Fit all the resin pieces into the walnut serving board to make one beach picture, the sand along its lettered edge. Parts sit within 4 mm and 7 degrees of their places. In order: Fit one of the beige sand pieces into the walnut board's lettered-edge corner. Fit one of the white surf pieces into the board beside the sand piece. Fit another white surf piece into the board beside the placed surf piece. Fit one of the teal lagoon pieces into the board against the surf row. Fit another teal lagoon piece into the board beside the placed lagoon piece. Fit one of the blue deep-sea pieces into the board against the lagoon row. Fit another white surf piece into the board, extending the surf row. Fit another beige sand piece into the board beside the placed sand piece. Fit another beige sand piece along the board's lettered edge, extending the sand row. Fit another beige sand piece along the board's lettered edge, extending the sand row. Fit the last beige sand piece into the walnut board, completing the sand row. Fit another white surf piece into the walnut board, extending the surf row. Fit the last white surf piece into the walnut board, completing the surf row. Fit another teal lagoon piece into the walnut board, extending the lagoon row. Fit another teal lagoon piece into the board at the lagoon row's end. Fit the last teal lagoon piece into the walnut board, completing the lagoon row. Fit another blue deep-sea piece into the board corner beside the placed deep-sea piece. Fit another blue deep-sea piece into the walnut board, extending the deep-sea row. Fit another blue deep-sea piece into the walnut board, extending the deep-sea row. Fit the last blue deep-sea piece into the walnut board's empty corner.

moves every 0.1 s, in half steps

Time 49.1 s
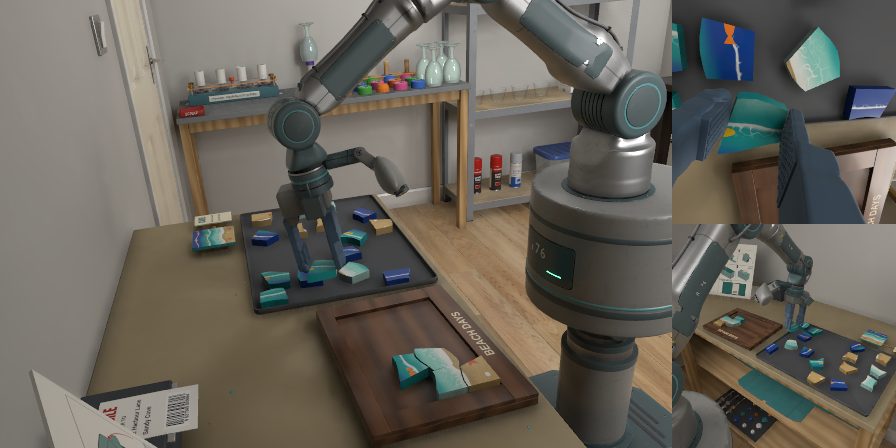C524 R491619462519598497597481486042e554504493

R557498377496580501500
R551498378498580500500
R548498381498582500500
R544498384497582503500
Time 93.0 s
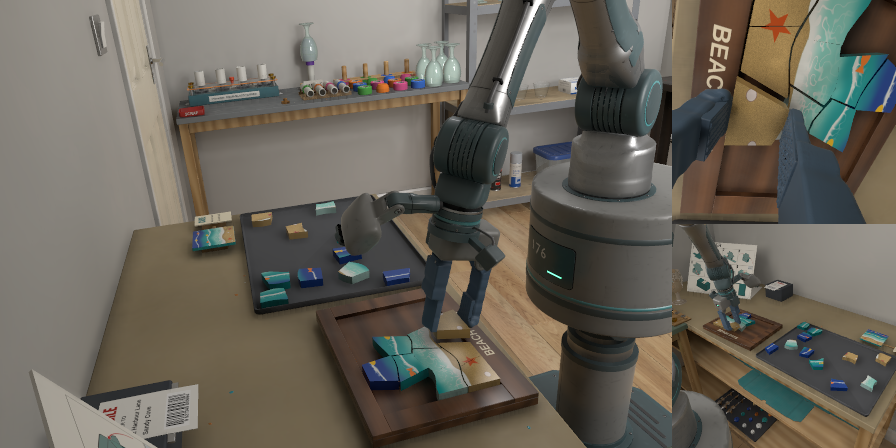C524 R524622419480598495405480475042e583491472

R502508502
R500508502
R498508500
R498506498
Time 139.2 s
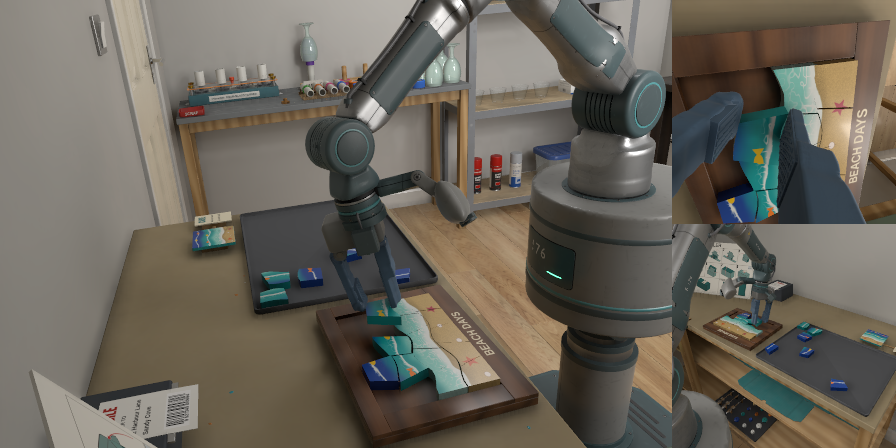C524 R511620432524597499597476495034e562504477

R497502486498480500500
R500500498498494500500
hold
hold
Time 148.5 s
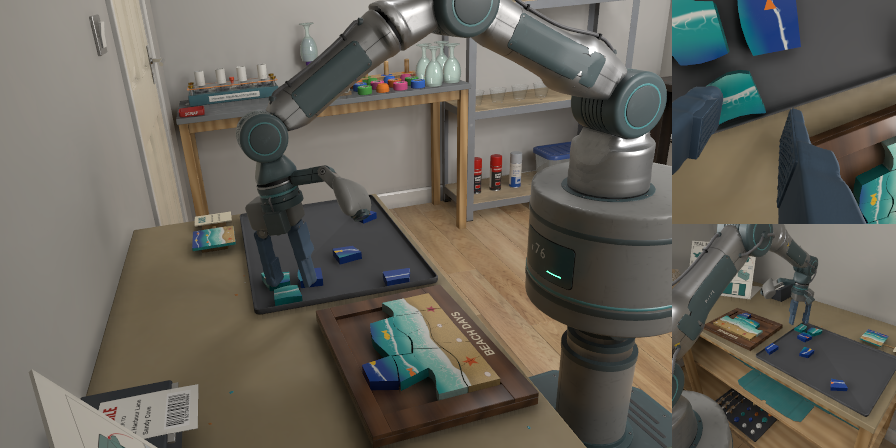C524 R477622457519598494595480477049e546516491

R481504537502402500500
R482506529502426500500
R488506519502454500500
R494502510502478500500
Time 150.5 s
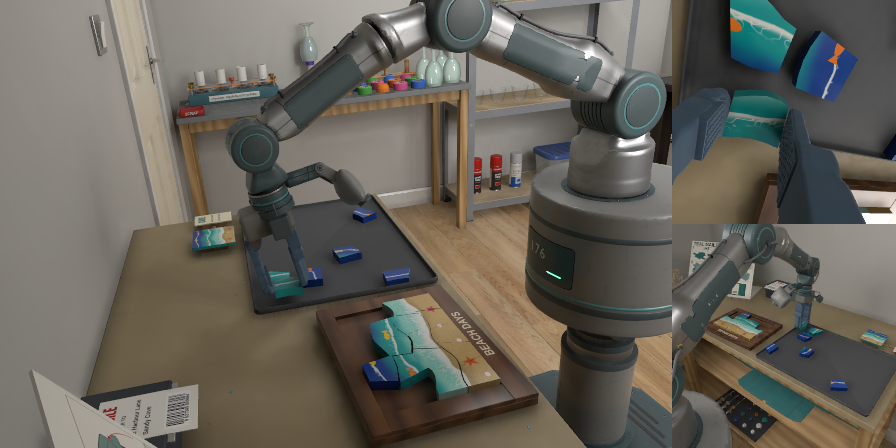C524 R474624462519598503595481523044e543521490

R535458474500532500500
R563474450500562500500
R586486426500588500500
R598494413498604502500
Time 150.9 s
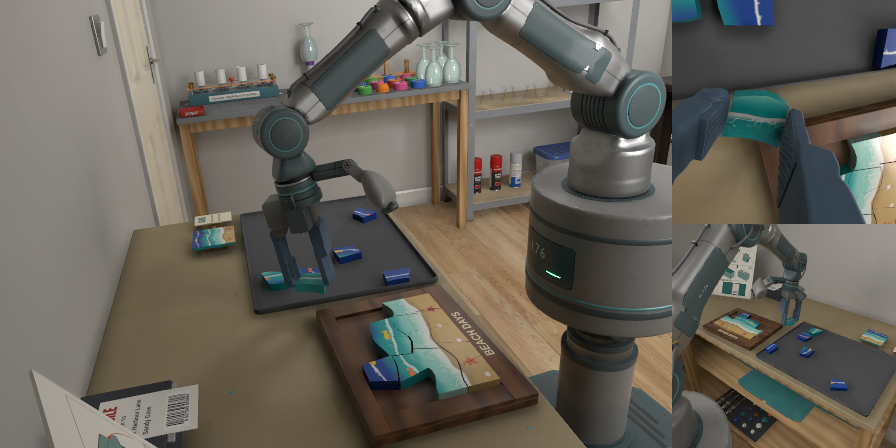C524 R488619450518598495595481474044e551510488

R596496412498612500500
R585500420498610500500
R573502429498600500500
R551506450496576501500
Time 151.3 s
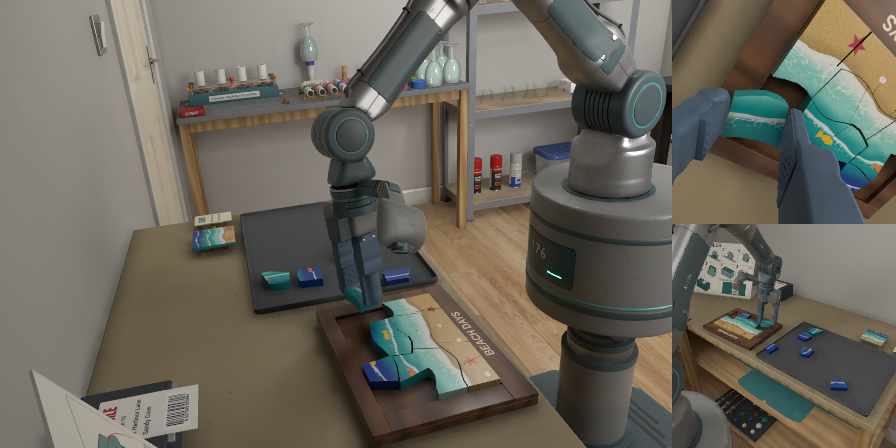C524 R505620434510598484550481416044e563499484

R532506470496548501500
R514504489498524498500
hold
hold
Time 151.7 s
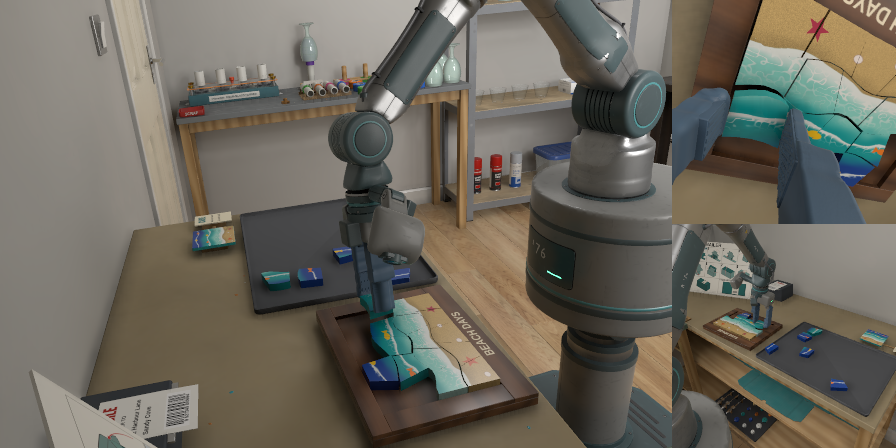C524 R507621431507598482536480409044e566497482

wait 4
R501496504
hold
hold
hold
R500500502
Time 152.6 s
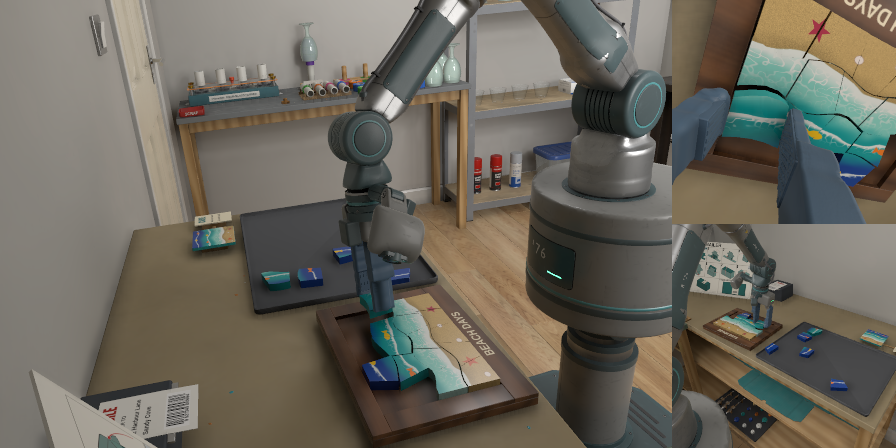C524 R507621431507598482536480409044e566497483

R498504502500504500500
R498508502
R500508502
R502508502
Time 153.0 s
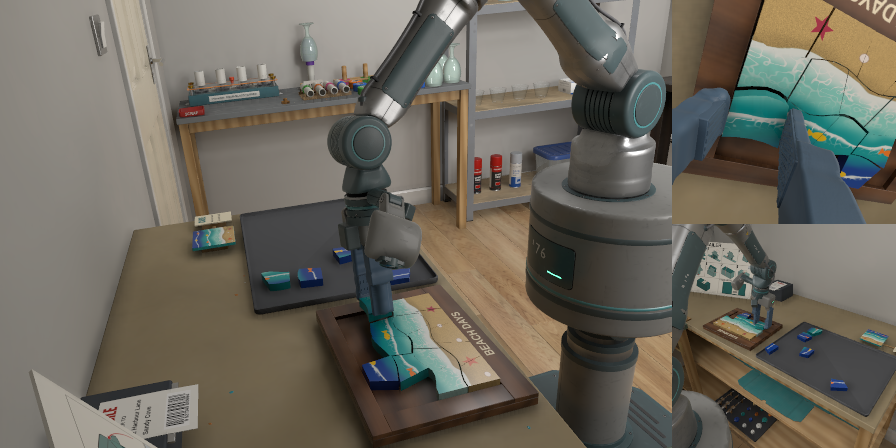C524 R507623431507598482535480408044e565498482

R504506499
R504506499
R502506500
R502506500
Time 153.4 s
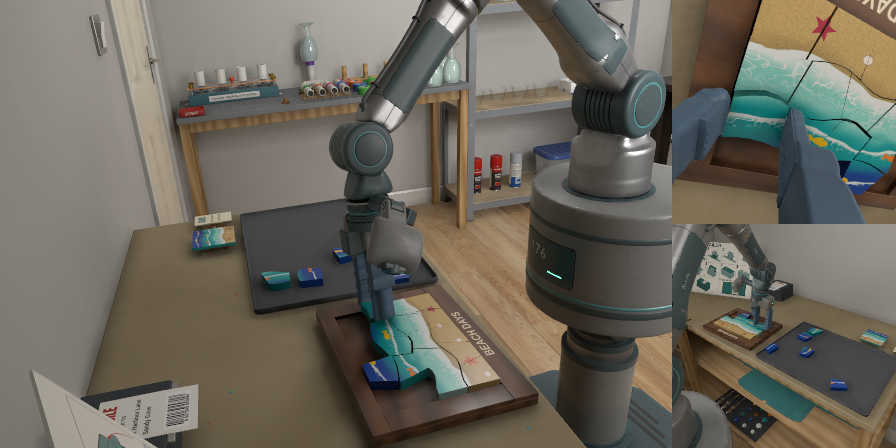C524 R507625431507598482535480408044e565499481

hold
R502500502500500500510
hold
hold
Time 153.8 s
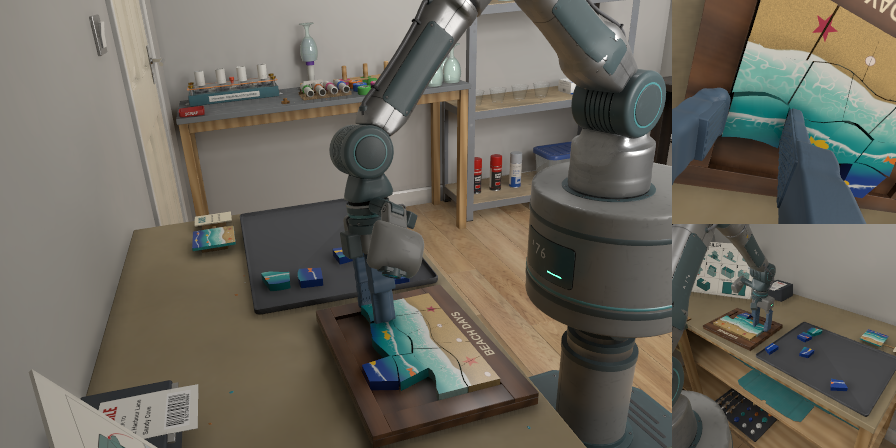C524 R507626431507598482535480408044e564499481

hold
hold
R500496502500500500492
hold
hold
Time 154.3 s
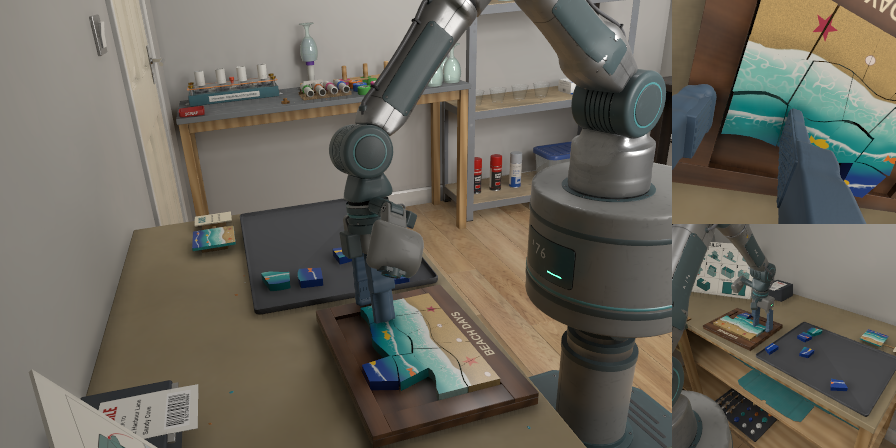C524 R507625431507598482535480408052e564499481

hold
R502498502
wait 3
R500484502
R501472504500498500503
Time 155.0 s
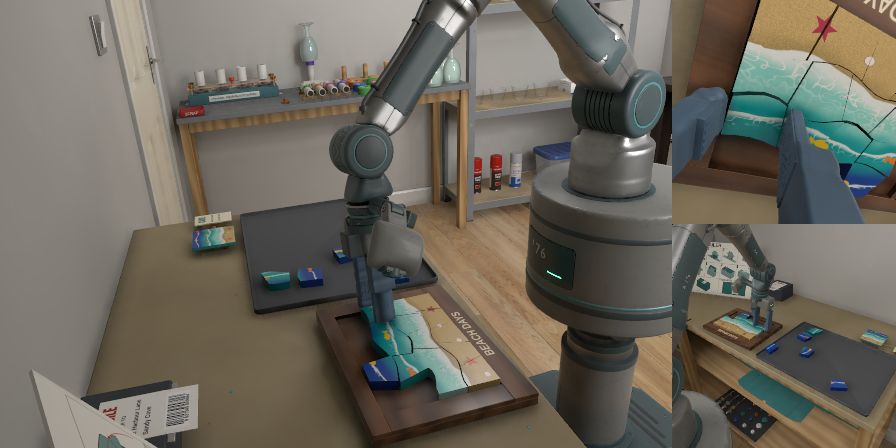C524 R507625431508598482535480408046e565499481

R500472510500486500500
R498480519500468500500
R492488537500440500500
R485492554500414498500
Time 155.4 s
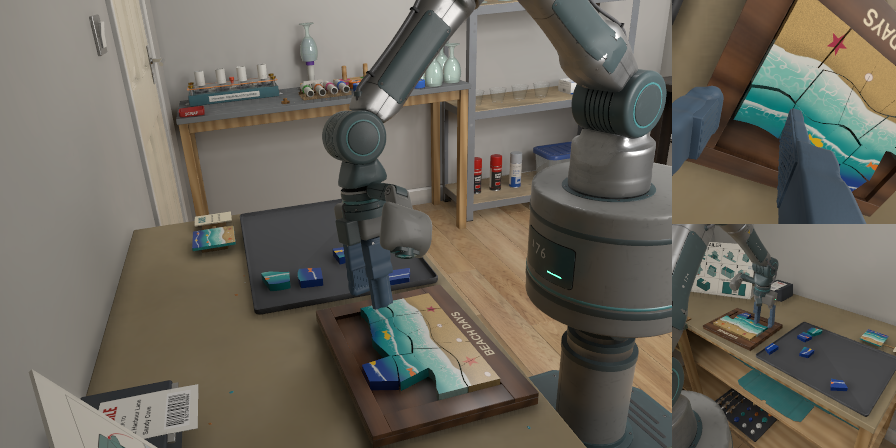C524 R506620435511598484556481419049e564498483

R478496570502396498500
R470498580502390498500
R461498584502388498500
R449498587502386498500
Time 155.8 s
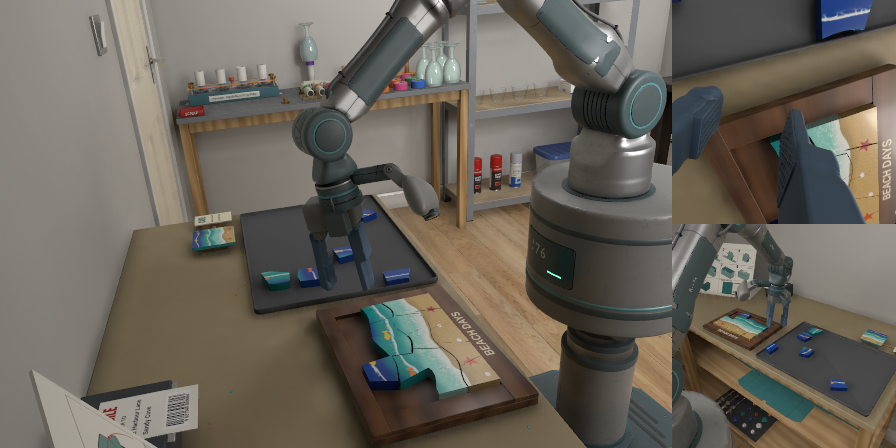C524 R500620450520598496596480482049e558502487

R439496587502386500500
R430496585502386500500
R421496580502386500500
R414498574502388500500
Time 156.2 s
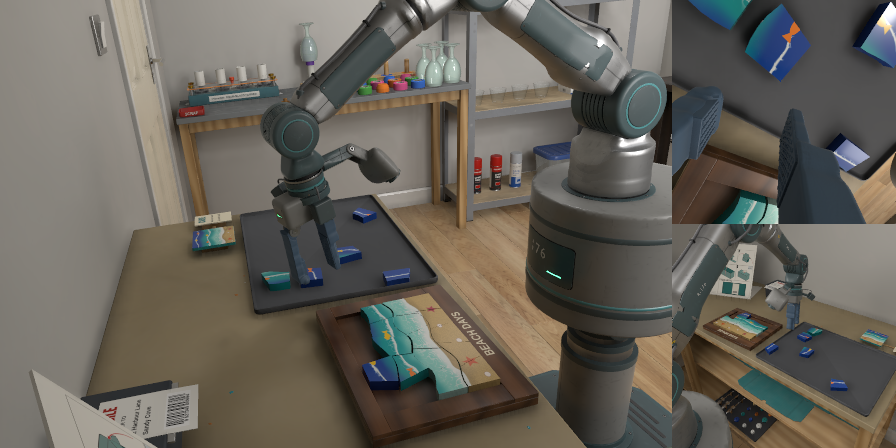C524 R485620468516598511577480560049e552508491

R410502565502392500500
R411506554502400502500
R432514537502426502500
R458518521502452502500
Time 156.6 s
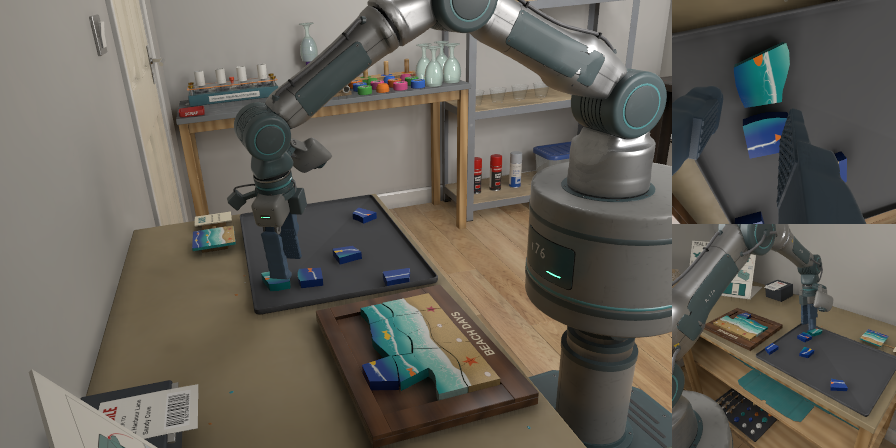C524 R468622479506598519521480596049e545515494

R479512509501476504500
hold
hold
hold
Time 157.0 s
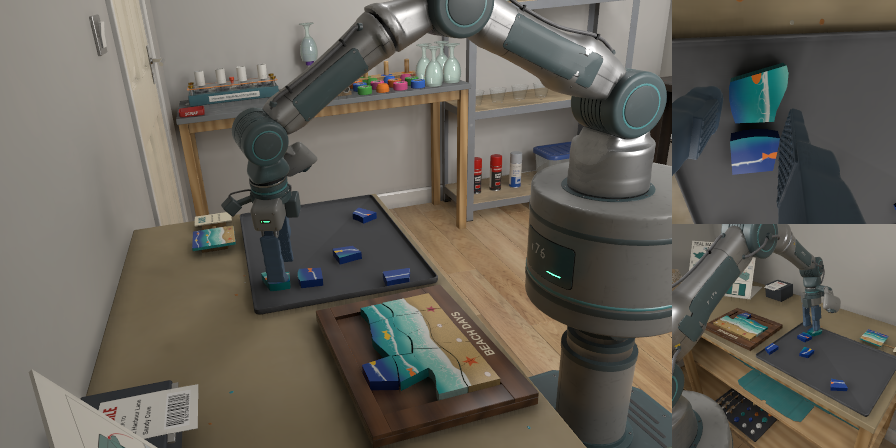C524 R465624480502598520511480597049e545516494

hold
hold
R502498498
hold
hold
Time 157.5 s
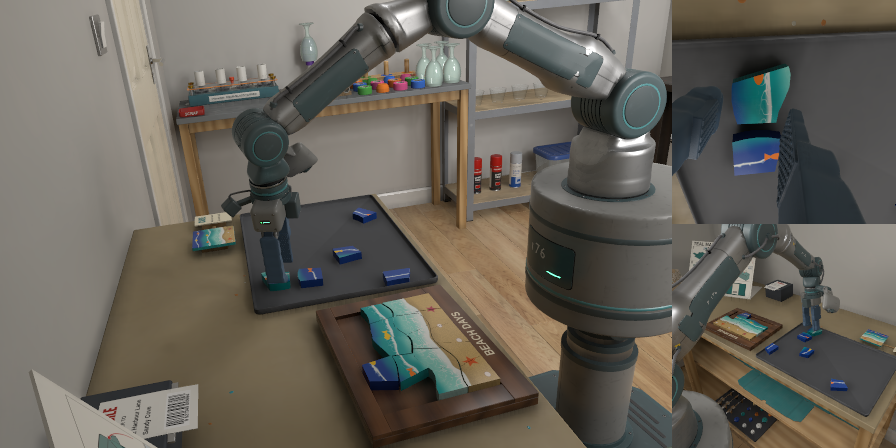C524 R465624480502598520511480597049e545517494

hold
R504510501500500498500
R504522501499500496500
R502524502
R502516500
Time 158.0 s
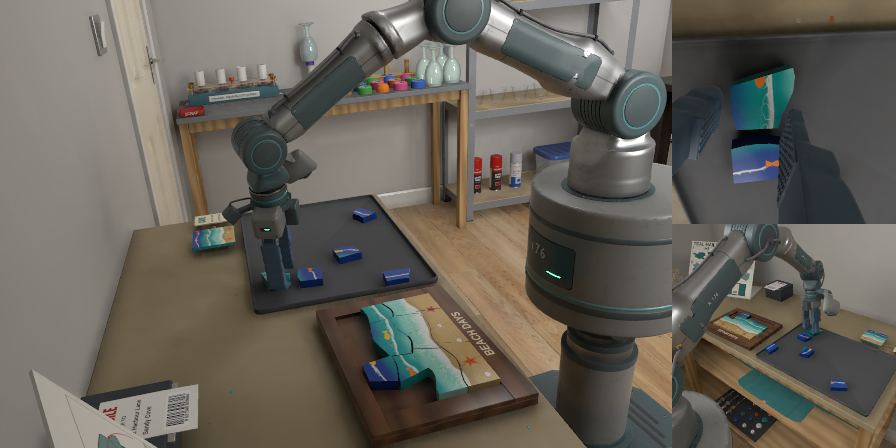C524 R465628480504598520510480597049e543519493

R502506500
R502500500500500500490
R502498502
hold
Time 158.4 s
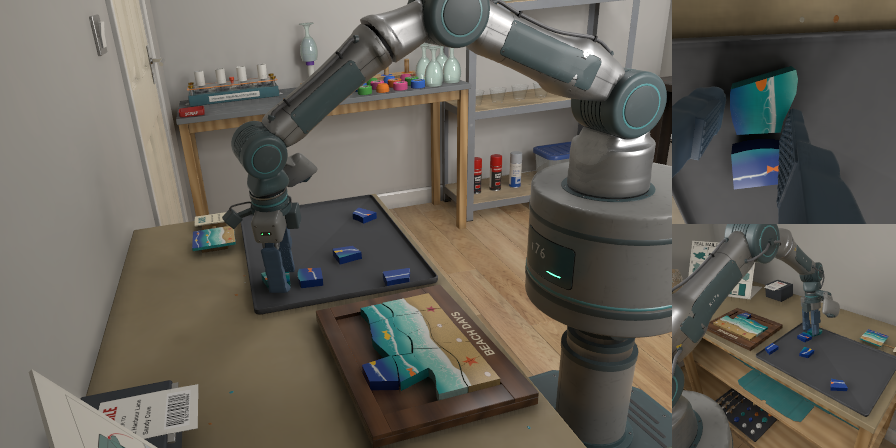C524 R465629480504598520511480597043e543520493

hold
R502494500
R502476500500500502496
R503456497500502502500
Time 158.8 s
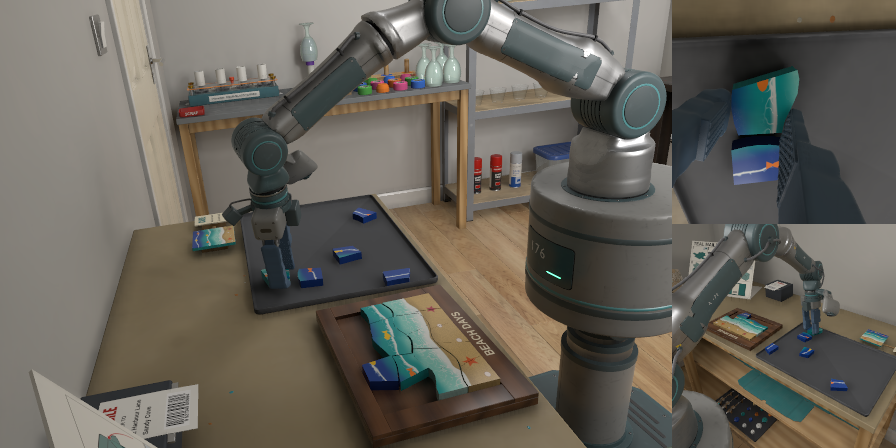C524 R465626480503598520511480597042e543519493

R512450487500508500500
R524458470500514500500
R545472441500528500500
R564486417500540500500
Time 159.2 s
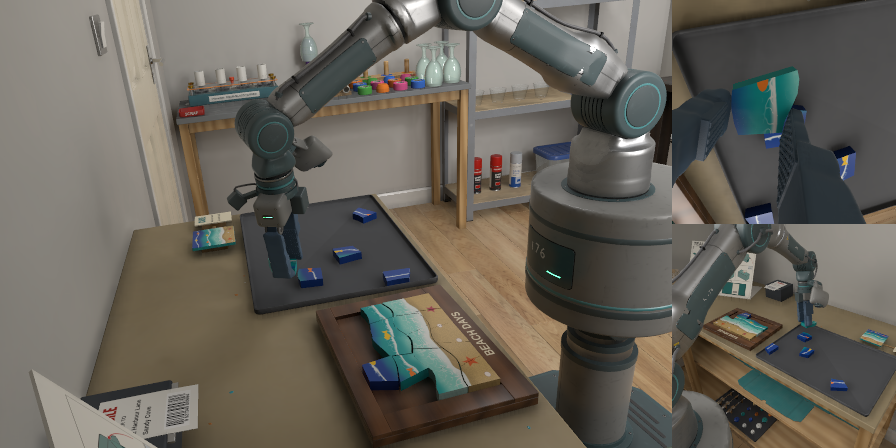C524 R472619471506598519526480595042e547514491

R574496398500548500500
R579498391498550500500
R578498387498552500500
R575496385498552500500
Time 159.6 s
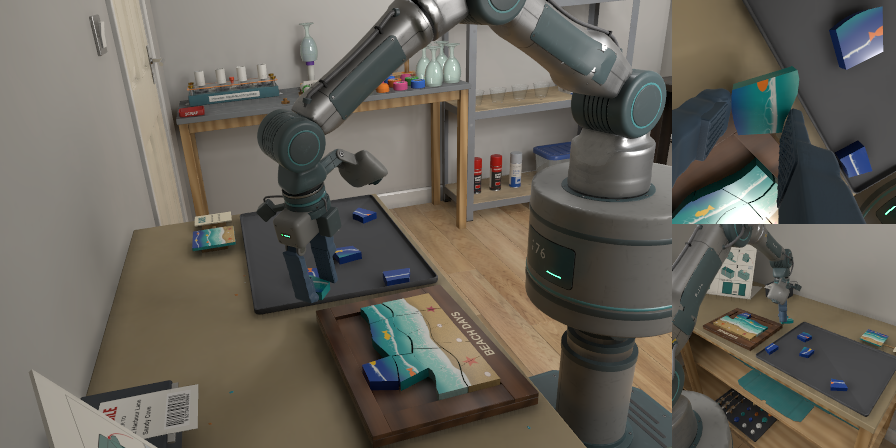C524 R488619448512598516559480578042e554511481

R575498383498552500500
R575498383498552498500
R573498382498552498500
R568500381498552500500
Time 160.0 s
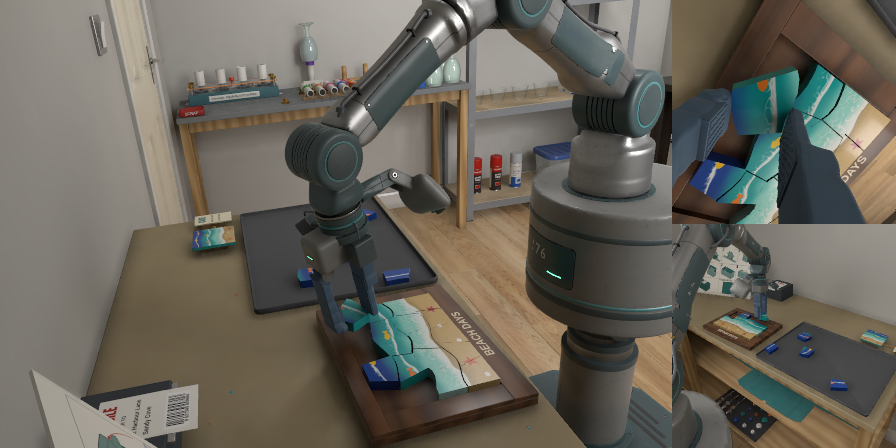C524 R503619423517598511584479551042e559513470

R568500379498552500500
R566498379496552501500
R561498383496550501500
R554502392496546501500
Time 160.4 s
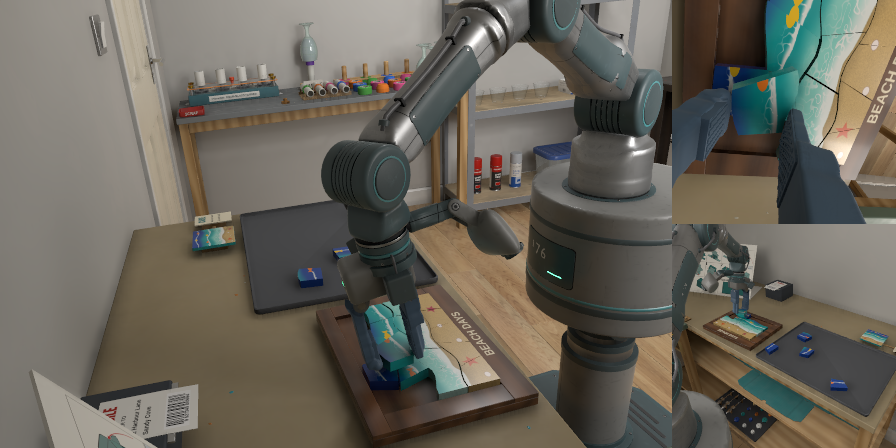C524 R517619398520598504597480517042e565517459

R540506418498534500500
R524508450498522500500
R509504477
hold
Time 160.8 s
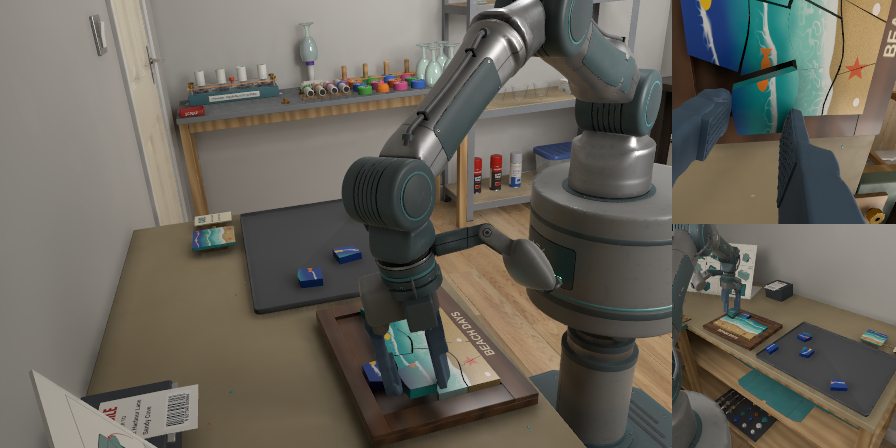C524 R521621388520598501598480503042e568521453

R500496502498500500500
hold
R500498502
R502502502
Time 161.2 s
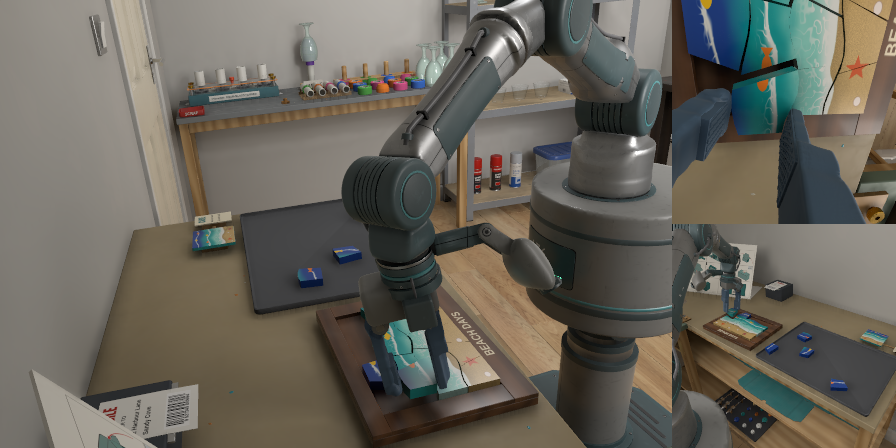C524 R521621388520598501598480503042e568521454

R503508503500500498500
R501510504
R501508504
R503504505
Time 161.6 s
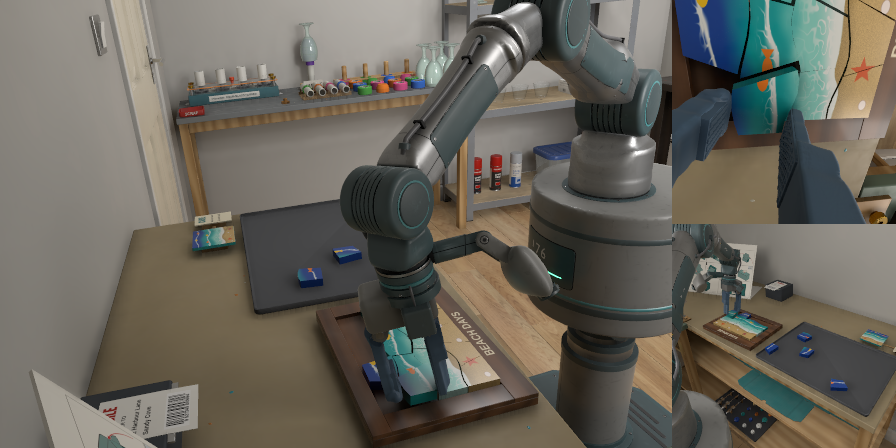C524 R521624388521598500598479503042e567522453

R506502509
R506502511
R504504507
R503506503
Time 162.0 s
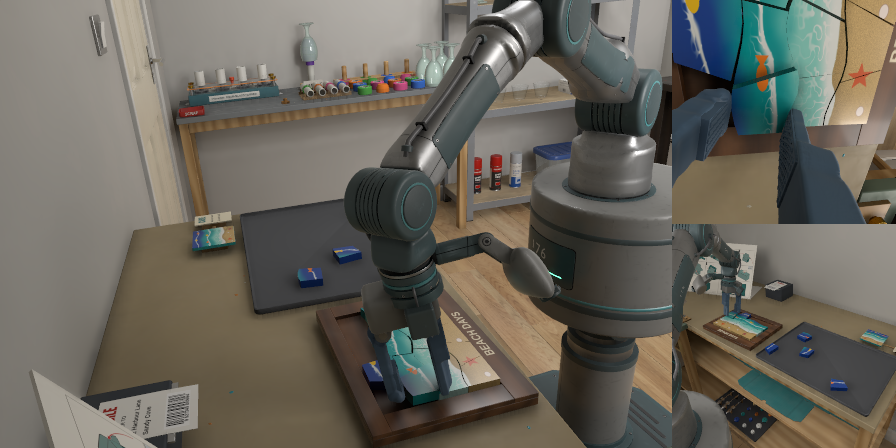C524 R522625389521598500598479503042e567521454

R502506502
R502502502500500500510
hold
hold
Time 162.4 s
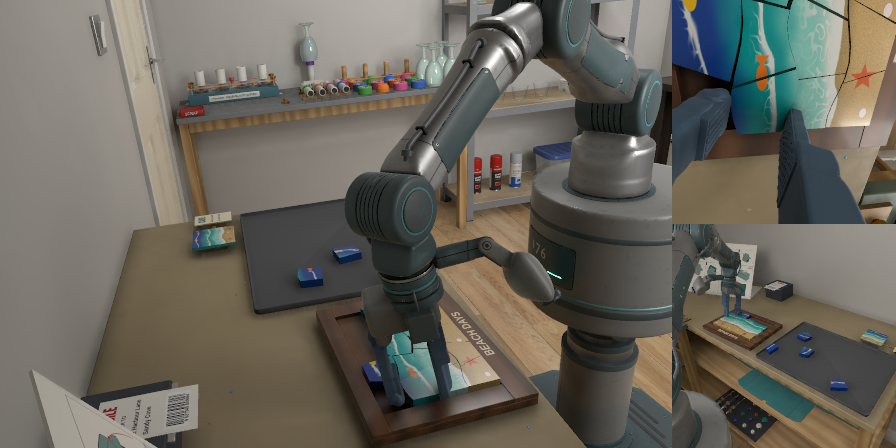C524 R522626389521598500598479503050e567522453

hold
hold
R502498502500500500492
hold
hold
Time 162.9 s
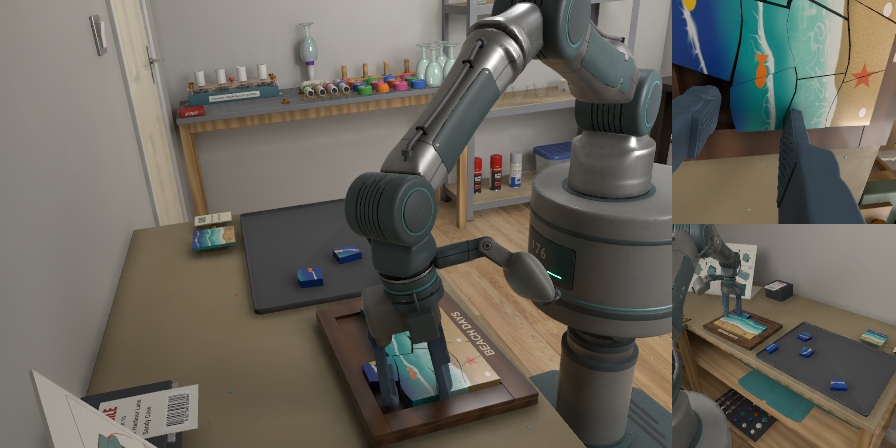C524 R522626389521598501598479503045e567522453

hold
hold
R501484504
R501472506498502500494
R505470515498508500500
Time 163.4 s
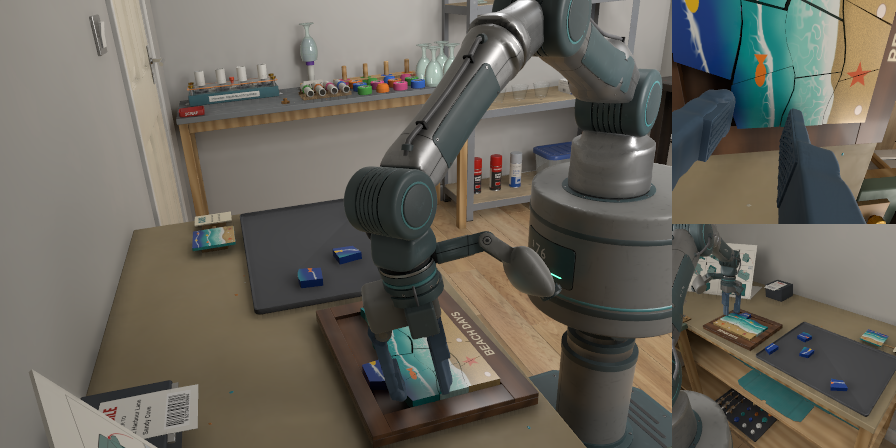C524 R522623389521598500598479503038e568520454

R509478531498518500500
R512486557498534498500
R517490580496548499500
R517492597496556499500
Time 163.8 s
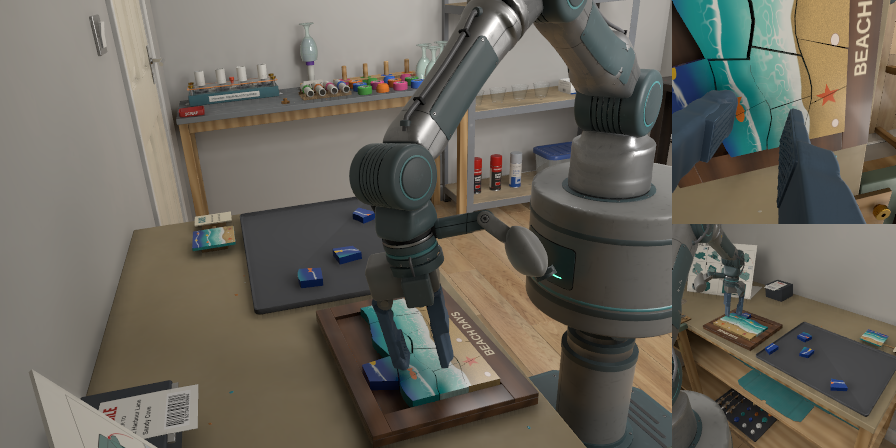C524 R524621400521598494596478481038e570508463

R512494602494560499500
R506496605494562499500
R500496606496562499500
R495494610496562501500
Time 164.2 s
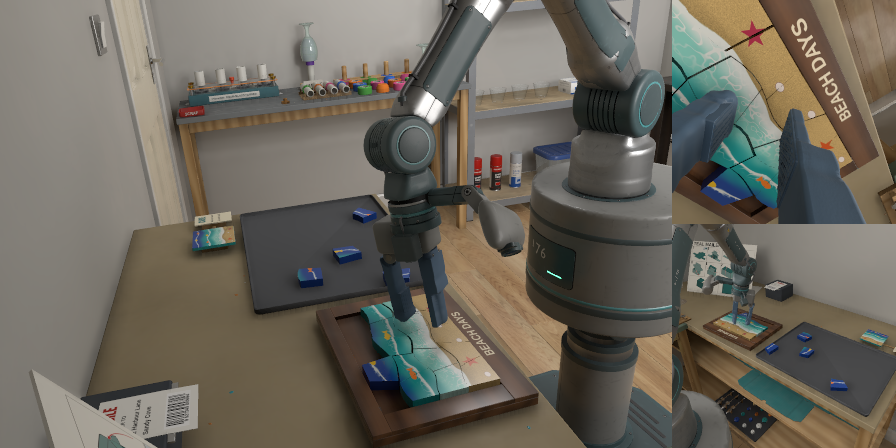C524 R525620422515597481577476441038e573494478

R490496613496562501500
R487496618495562503500
R483496620497562503500
R481500621497558503500
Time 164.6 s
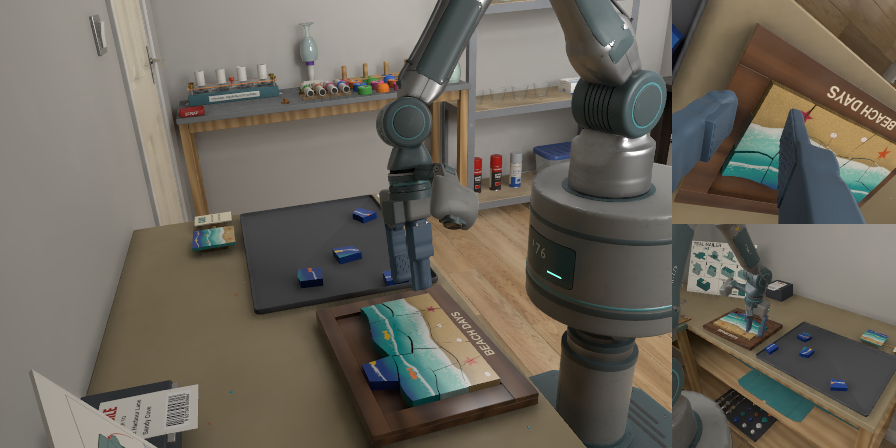C524 R522620446504596473543474414038e576485493

R479506613497554503500
R484514587498540502500
R492518557500524502500
R496514528502512502500
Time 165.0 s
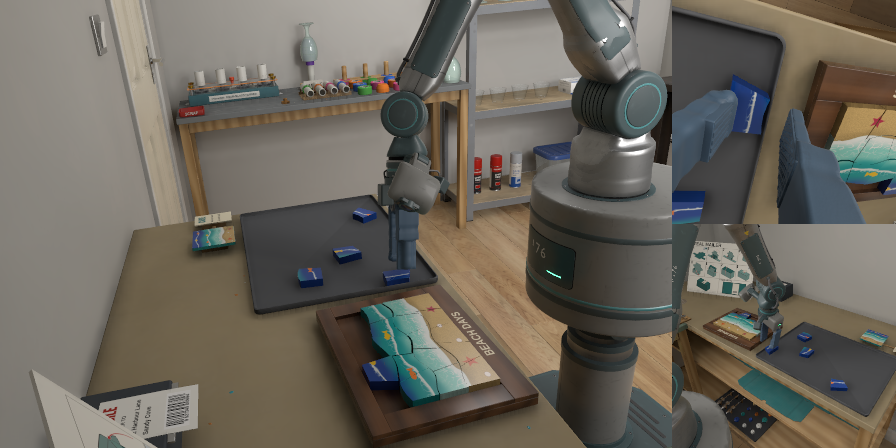C524 R518622465494596471515472405038e575483502

hold
hold
hold
R500502498
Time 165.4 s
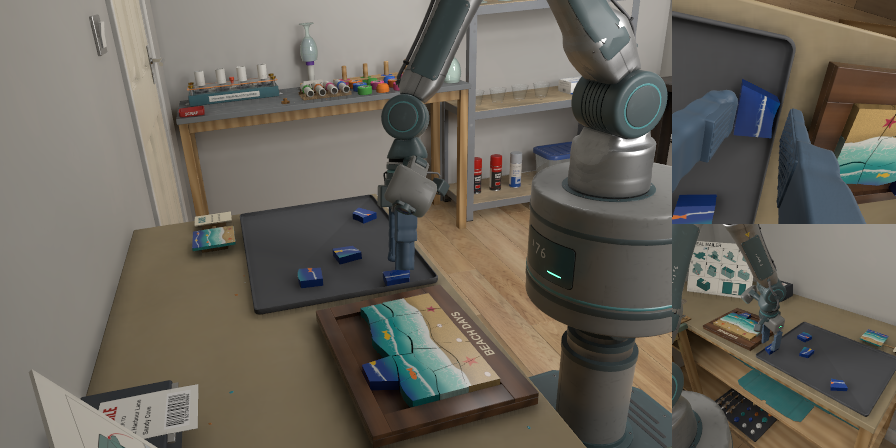C524 R518623466493596472514473405038e575483502

R496506499
R498514498
R500520500
R502518502498500502500
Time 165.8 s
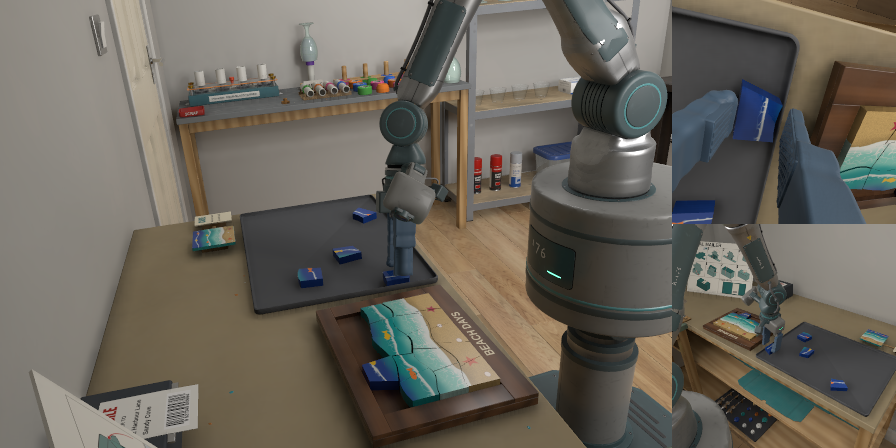C524 R517626466493596472514474405038e573485501

R502514502
hold
R500502500500500500491
hold
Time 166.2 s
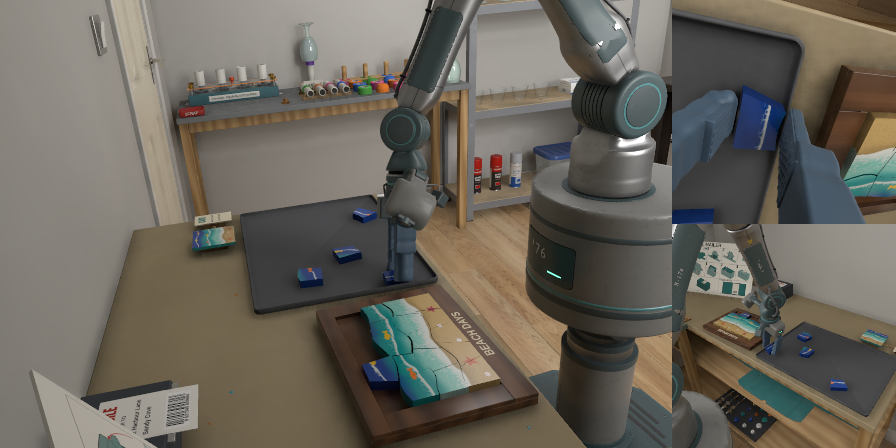C524 R517629466492596472514473405038e571486501

hold
hold
hold
hold
hold
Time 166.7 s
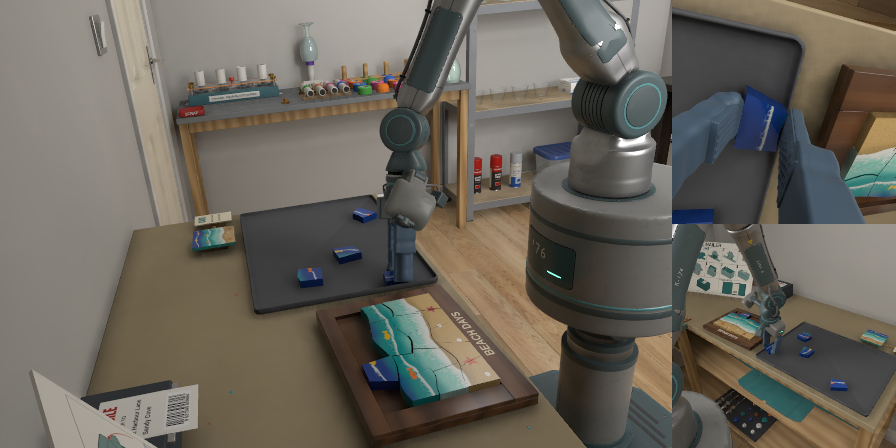C524 R517629466492596472514473405034e571486501

hold
R502494500
R502476502500500500494
R502458498
R502454483500492500500
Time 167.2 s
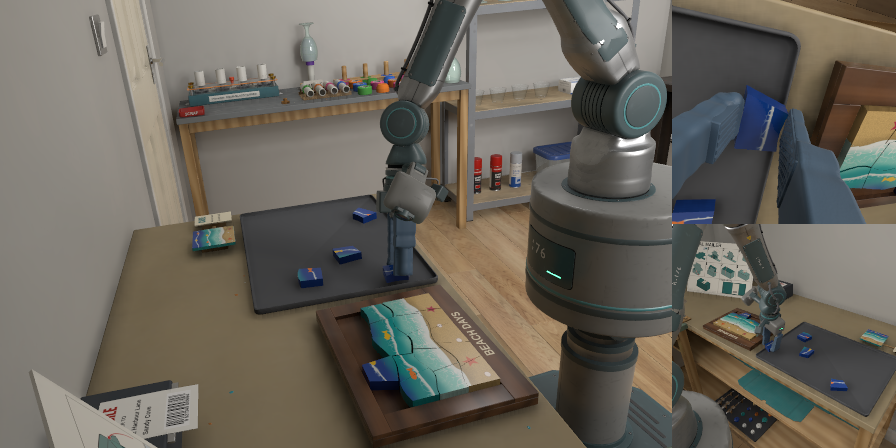C524 R517624466492596472514473405033e574484502

R502462461500480500500
R502478426500460500500
R502488395500444500500
R502496379500434498500
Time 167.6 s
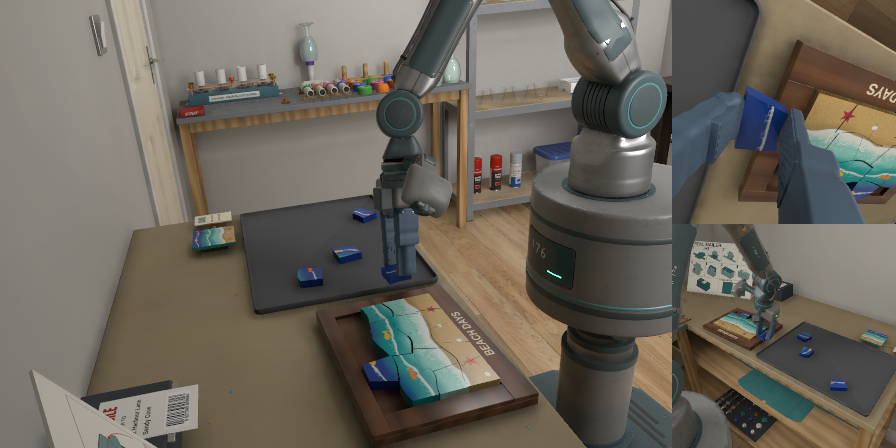C524 R518619451500596471539474412033e575485496

R502496377500430498500
R501496383500428498500
R498496388498428500500
R495498393498430500500
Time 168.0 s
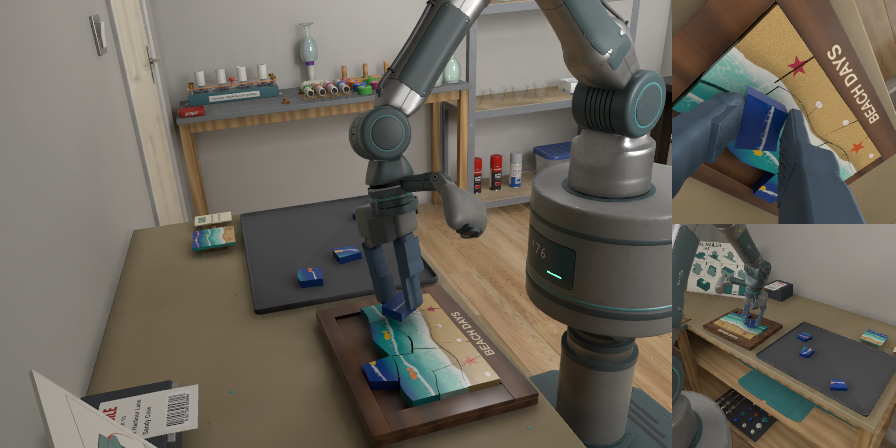C524 R518619426515596476578474443033e569495482

R490498398500430498500
R485496403500430498500
R482498408500430500500
R479498414498432500500
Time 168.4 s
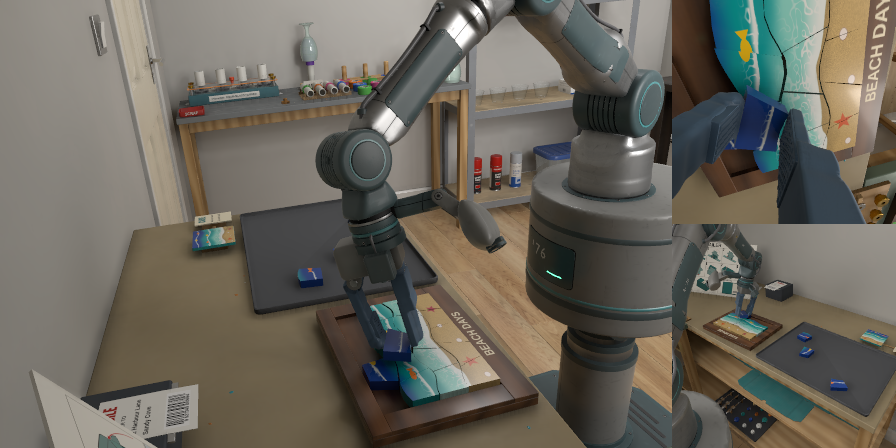C524 R515619405526596487596473489033e563511467

R475500423498438500500
R478504445498454500500
R487508466500472500500
R493502485498488502500
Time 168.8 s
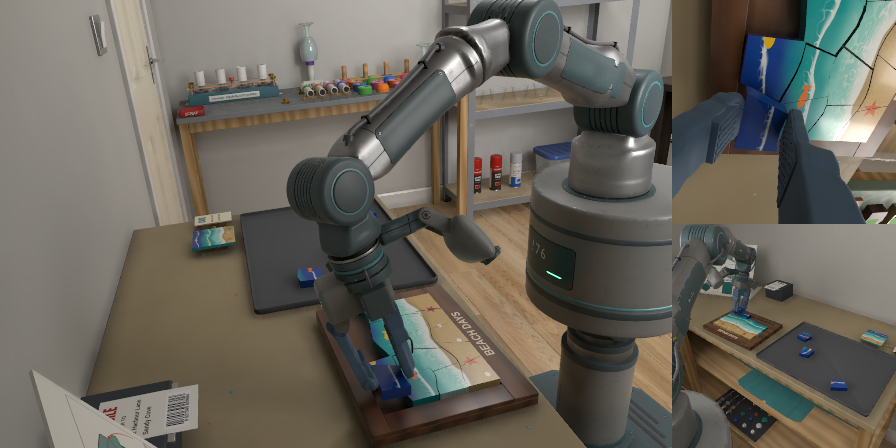C524 R511621392529596497593473524033e559529457

hold
hold
hold
hold
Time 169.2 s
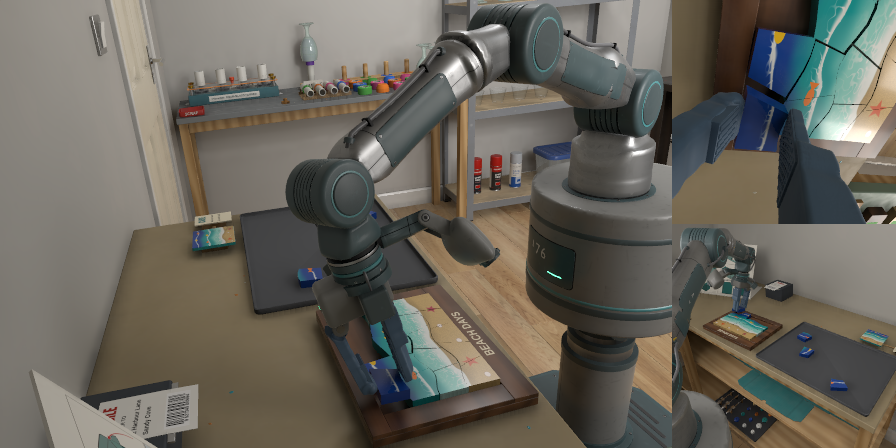C524 R511621391528596496593474525033e559530456

hold
R501498504
hold
R501496504
R501496504
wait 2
R501498504500498500500
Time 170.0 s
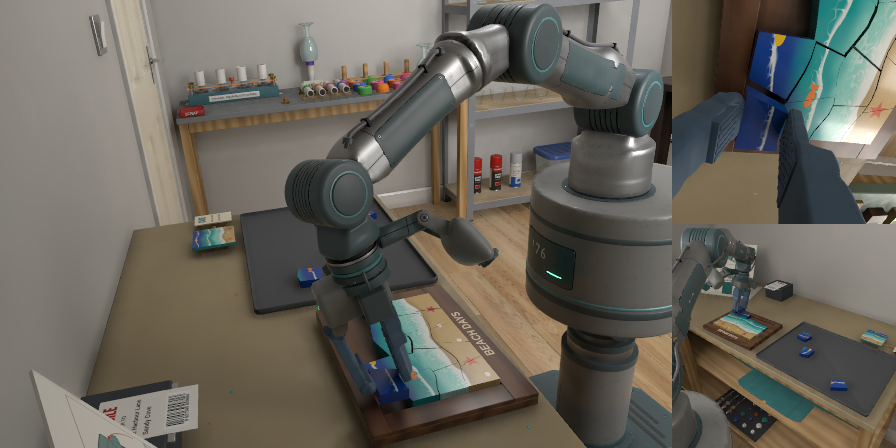C524 R511621391528596496593474525033e559530456

R501502504502494498500
R501506504502492498500
R501508504
R503506503
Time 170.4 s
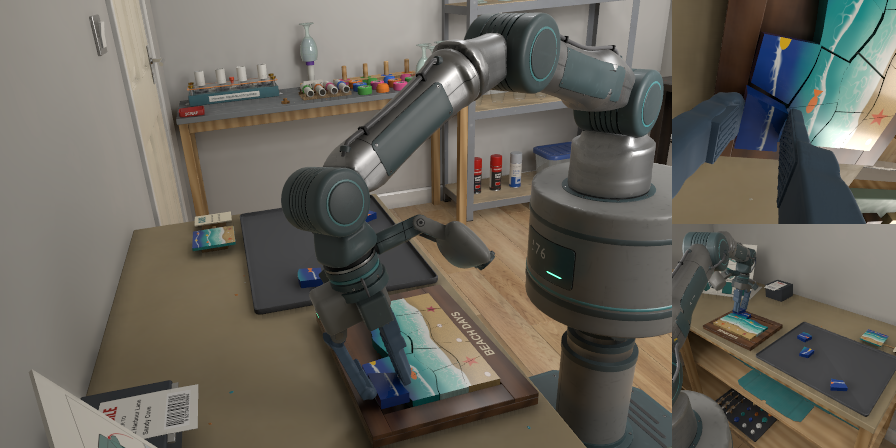C524 R510623392529596498592472529033e558532456

R506506507
R508506507
R505504505
R502502502
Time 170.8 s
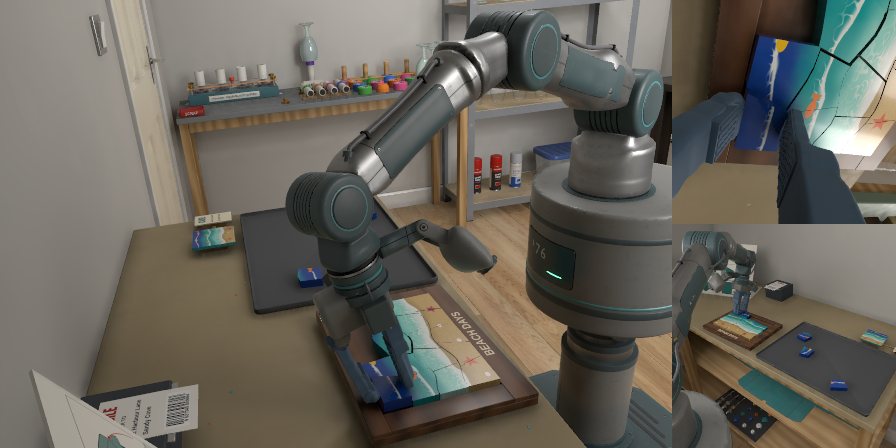C524 R511625392529596498592472529033e559532456

hold
R502500502500500502510
hold
hold
